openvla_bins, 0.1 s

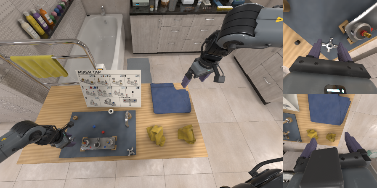R 256 -62 526, 0 49 87, 94 -31 17, 94. L -442 290 669, 0 49 87, 67 65 -36, 53. Base. Camera 1634, 0 -49 -87

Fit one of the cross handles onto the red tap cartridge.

128 128 128 128 128 128 255 142 125 117 129 111 98 117 128 128 128
